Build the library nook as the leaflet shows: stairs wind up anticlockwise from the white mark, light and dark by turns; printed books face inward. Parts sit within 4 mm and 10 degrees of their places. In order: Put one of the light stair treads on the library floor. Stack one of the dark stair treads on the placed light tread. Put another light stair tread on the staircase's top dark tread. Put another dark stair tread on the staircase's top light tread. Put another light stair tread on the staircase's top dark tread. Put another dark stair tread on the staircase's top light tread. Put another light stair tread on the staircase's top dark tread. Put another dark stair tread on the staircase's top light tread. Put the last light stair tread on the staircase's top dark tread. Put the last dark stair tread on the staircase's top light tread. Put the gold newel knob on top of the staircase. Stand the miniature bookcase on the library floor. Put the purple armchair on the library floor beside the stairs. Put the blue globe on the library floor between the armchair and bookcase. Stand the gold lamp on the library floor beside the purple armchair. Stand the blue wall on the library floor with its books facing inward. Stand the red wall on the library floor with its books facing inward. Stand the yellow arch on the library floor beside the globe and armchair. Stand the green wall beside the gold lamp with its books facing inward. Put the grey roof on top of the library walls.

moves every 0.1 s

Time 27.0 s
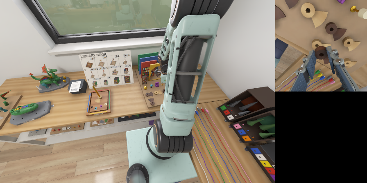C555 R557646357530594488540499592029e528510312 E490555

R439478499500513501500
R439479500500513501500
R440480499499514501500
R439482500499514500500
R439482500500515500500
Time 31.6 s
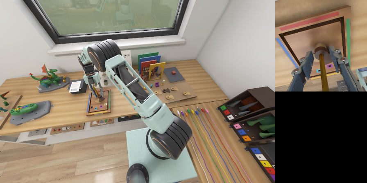C555 R419659354505595468599500517045e471550324 E490555

hold
hold
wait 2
R499488501
R500474504
R504464517
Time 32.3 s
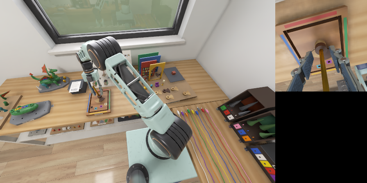C555 R419651355505595468598500517044e472547323 E490555

R510462531
R525464535
R541468530500499500500
R553474522501495500500
R558481515502491500500
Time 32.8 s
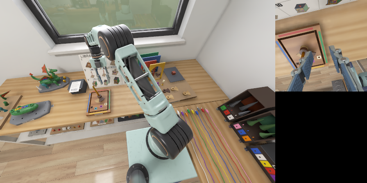C555 R439634370506595470598500522044e483539326 E490555

R559488508503488500500
R560492505504486501500
R559496502504484501500
R557499500504483501500
R556501498504482502500
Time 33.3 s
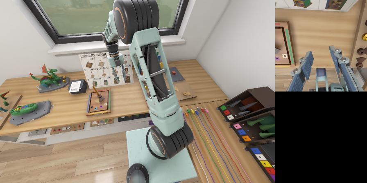C555 R471632372511597480587501549044e499522320 E490555

R556502497504481502500
R555503496504481502500
R554505496504481503500
R554507495504481504500
R554508494504481504500
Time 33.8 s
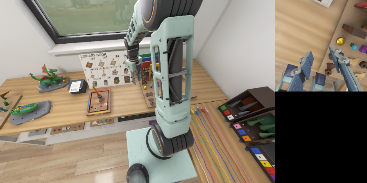C555 R501634370509599492565501576044e515511311 E490555

R553510493503482504500
R554512493503482503500
R555515492503483503500
R554517492502484504500
R549522492501486504500
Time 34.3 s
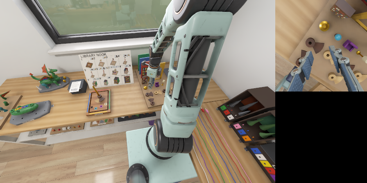C555 R530642366502600499538500593044e529508307 E490555

R542525493501489503500
R528524494501492501500
R514519497501495500500
R505511499
R501504500
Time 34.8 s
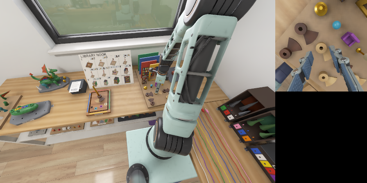C555 R541652364500600500528500596044e538511312 E490555

R500500500500500500500
hold
hold
R500507500
R500515501
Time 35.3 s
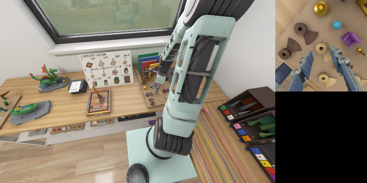C555 R541654364500600500528500596044e538512313 E490555

R500519501
R500518500
R500515499
R500511500
R500506500
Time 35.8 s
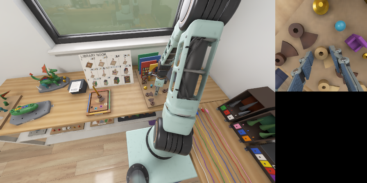C555 R540662364500600500528500596044e539516319 E490555

hold
hold
R500500500500500500476
hold
hold
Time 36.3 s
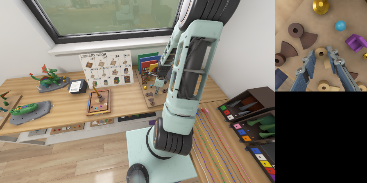C555 R540662364500600500528500596030e539517319 E490555

hold
hold
hold
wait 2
R497489500
R492477499
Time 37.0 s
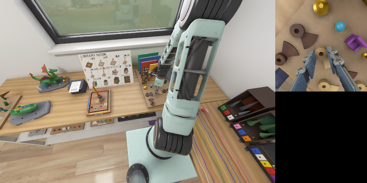C555 R540659364500600500528500596029e538516318 E490555

R476466498
R459463496
R447464495499501500500
R443468495
R441470495499501500500
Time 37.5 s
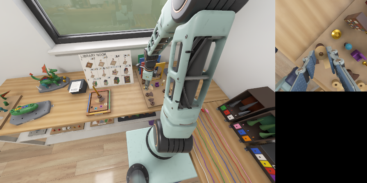C555 R515641362501600500529500596029e528506304 E490555

R440473494499501500500
R439474495500502500500
R439476495
R438477494500501501500
R439479494499501501500
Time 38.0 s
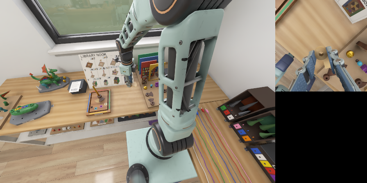C555 R482627358501600500531500595029e518504298 E490555

R437480494499502501500
R436481495
R436483494500501500500
R436485494500501500500
R435488494500501501500
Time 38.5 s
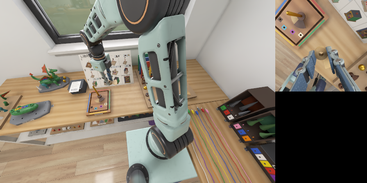C555 R447617355502600499534501594029e506508302 E490555

R436491494500501501500
R440497495500501501500
R446504495501501501500
R462511496
R480514498
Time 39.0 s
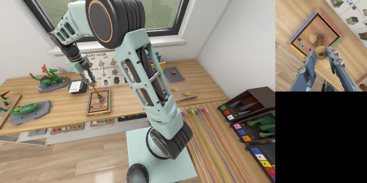C555 R420619352502600499535500594029e490518308 E490555

R494510500
hold
hold
hold
R500501500
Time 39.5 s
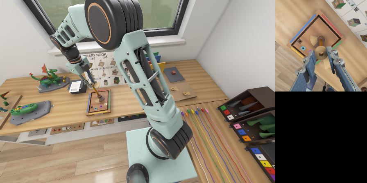C555 R419620352501600499535500594029e488519308 E490555

R500502500
R500507500
R500514500
R500526500
R500536500
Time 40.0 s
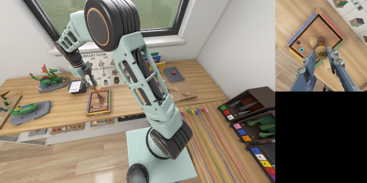C555 R419629352501600499535500594029e487521310 E490555

R500542500e487514507
R500543500
R500542500
R500538500
R500530500
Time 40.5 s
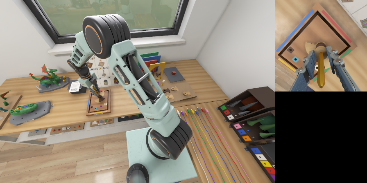C555 R419651352501600499535501594029e481529315 E490555

R500520500
R500509500
R501503500
hold
hold
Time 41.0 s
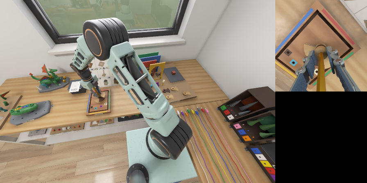C555 R419654352500600500535500594029e479532316 E490555

R500501500499500499515
hold
hold
hold
hold
hold
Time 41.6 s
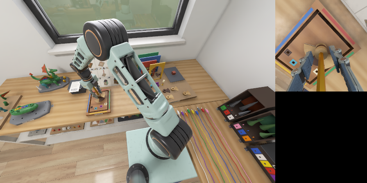C555 R419654352501600499535501594044e479532316 E490555

R501488500
R504475500
R521469502501500501500
R539471504501500502500
R552471508500500503500
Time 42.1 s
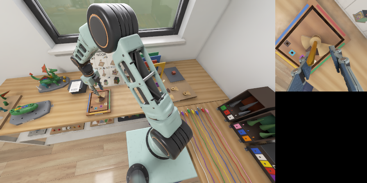C555 R428643353499600500535500594044e488522312 E490555

R556472511500500503500
R558474514501500503500
R558475515501500503500
R557476516501499503500
R557478517501499503500
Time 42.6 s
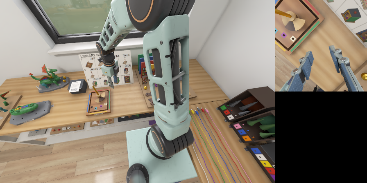C555 R459629360492600503535500594044e511508304 E490555

R559479518501500503500
R558480518501500504500
R558480519501499504500
R558481519501499504500
R558483520502500504500
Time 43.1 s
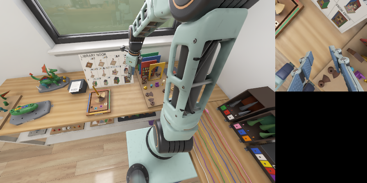C555 R491617371484599505534501594044e526503296 E490555

R558484521502500504500
R559485522502499505500
R559487522502499505500
R559489523502499505500
R558491524502499504500
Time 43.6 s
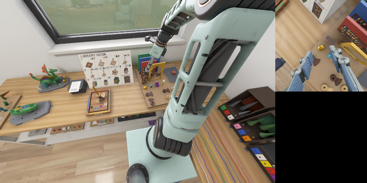C555 R523609382474596508532500595044e536504298 E490555

R559494526501500504500
R559497527501500504500
R558501528502500505500
R557505529503500505500
R555514531502500504500
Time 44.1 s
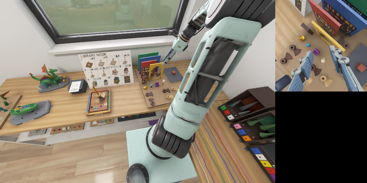C555 R555608397466593511532501595044e552514311 E490555

R550523533502500504500
R539535533502500504500
R527545532502500503500
R511555528502500503500
R498560524502500503500
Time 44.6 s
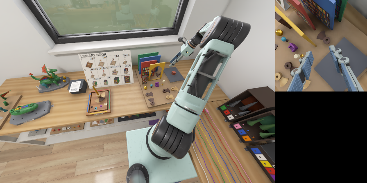C555 R573629413458590512531501595044e568538329 E490555

R488556518502500502500
R482550514502500501500
R482537509
R487525505501500501500
R494512502
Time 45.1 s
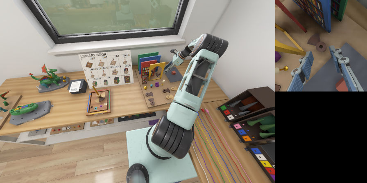C555 R567652420455588513530501595044e570552337 E490555

R498504500
hold
hold
R497507501500501499500
R494514502
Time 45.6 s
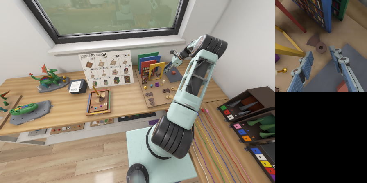C555 R566654420456588514531500595044e570552337 E490555

R492517503500501500500
R492516503
R493514502
R495510502
R497505501
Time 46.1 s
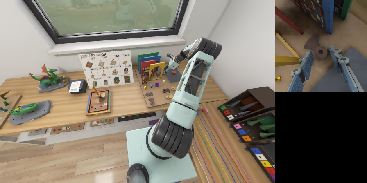C555 R562662422456588514531500595044e569556339 E490555

R499502500
hold
R501500500500500500476
hold
R500500500
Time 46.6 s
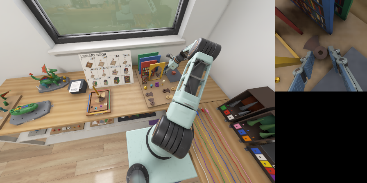C555 R562662422456588514531500595033e569556339 E490555

hold
hold
hold
hold
hold
R502489500
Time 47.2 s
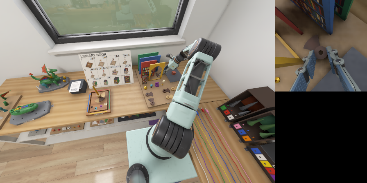C555 R562662421456588514531500595029e569556339 E490555

R506477501e497489497
R516462503e498488496
R523452506
R524443507
R517439506
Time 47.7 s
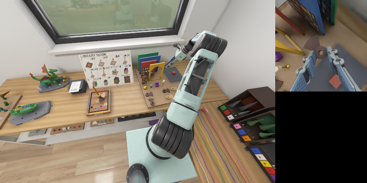C555 R571638424456588515532500595029e569551337 E490555

R500438504
R483439500500501500500
R465449495500506500500
R454461490500511500500
R449473486500514500500
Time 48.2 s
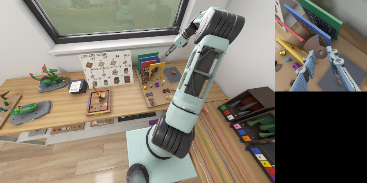C555 R556611422458589520542499591029e560532328 E490555

R446481484500516500500
R446487482499518501500
R447491481499519500500
R448495480499520500500
R449497479500520500500
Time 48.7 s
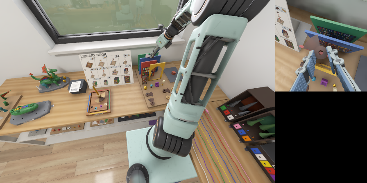C555 R527605412468589533571500570029e542511310 E490555

R450498478500521500500
R451499478499522500500
R453501478499522500500
R453503478499522500500
R455503478500522500500
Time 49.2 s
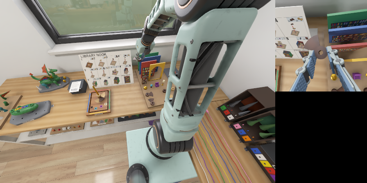C555 R501606400484589543593499536029e526502294 E490555

R457503478500522501500
R458504478500521501500
R459505478499521500500
R457505476499522500500
R455506475500523500500
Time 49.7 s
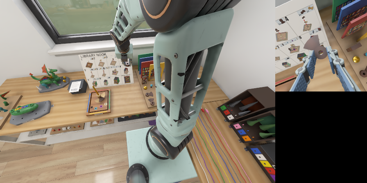C555 R479608387501589546600500497029e513502288 E490555

R455507474500524500500
R454507473500524500500
R454508472500522501500
R453509471500522501500
R454509472500521500500
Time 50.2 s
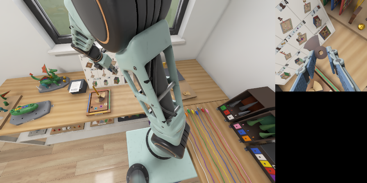C555 R454612372520589541590500456029e495507288 E490555

R452510471500520500500
R452510470500519501500
R452511470500518501500
R452511471500516501500
R454511472500514500500
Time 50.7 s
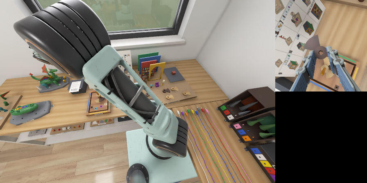C555 R428618356533589532570500429029e474520288 E490555

R462509478500510500500
R473507486500506501500
R485503492500503501500
R495501497
R499500500
